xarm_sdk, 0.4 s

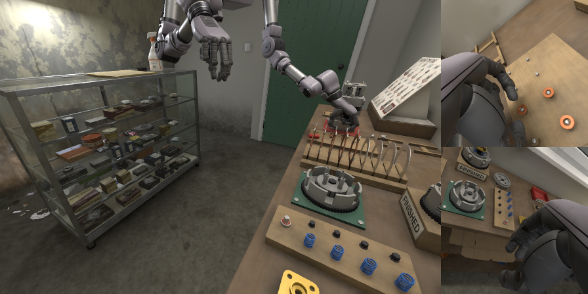R 430 -315 1087, 0 0 -100, 100 0 0, 24, tips 15 27 124, 22 66 126, 5 66 125, -11 41 66, -27 38 60. L 545 256 843, 2 0 -100, -90 -44 -2, 15, tips 16 -25 108, 23 -67 110, 5 -44 74, -11 -40 66, -27 -37 59. Base. Camera 878 -605 1143, -74 49 -46, 55 83 1
right.set_servo_cartesian([430.5, -315.5, 1086.9, 179.9, 0.0, 89.9])
right.set_gripper_position(212)
right.move_thumb(14.7, 27.3, 124.3)
right.move_index(22.2, 66.3, 125.6)
right.move_middle(5.0, 66.2, 125.5)
right.move_ring(-11.3, 40.5, 65.8)
right.move_little(-27.1, 37.8, 59.5)
left.set_servo_cartesian([545.3, 256.1, 842.8, -178.7, -0.4, -64.1])
left.set_gripper_position(134)
left.move_thumb(15.8, -25.4, 108.2)
left.move_index(22.7, -67.2, 109.7)
left.move_middle(5.0, -43.9, 73.9)
left.move_ring(-11.3, -40.1, 65.9)
left.move_little(-27.0, -37.5, 59.2)
base.move(0.0, 0.0, 0.0)

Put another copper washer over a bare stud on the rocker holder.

right.set_servo_cartesian([430.6, -315.4, 1087.0, 179.9, 0.0, 89.9])
right.set_gripper_position(213)
right.move_thumb(14.8, 26.8, 124.6)
right.move_index(22.3, 66.2, 125.6)
right.move_middle(5.0, 66.8, 124.8)
right.move_ring(-11.5, 40.5, 65.8)
right.move_little(-27.4, 37.8, 58.7)
left.set_servo_cartesian([558.5, 265.5, 823.7, -178.7, -0.3, -64.1])
left.set_gripper_position(136)
left.move_thumb(15.8, -25.5, 108.1)
left.move_index(22.9, -67.3, 109.7)
left.move_middle(5.0, -44.0, 73.9)
left.move_ring(-11.4, -40.0, 66.0)
left.move_little(-27.3, -37.4, 59.3)
